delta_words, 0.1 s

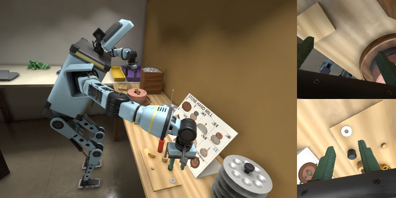R 190 570 486, -1 100 1, -100 -1 -5, 41. L -117 511 1450, 0 100 0, 74 0 -67, 110. Base. Camera 1476, 5 45 89, 99 -11 0

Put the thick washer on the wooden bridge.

R right 2 down 9 near 1 tipaway 0 L right 0 B500500500
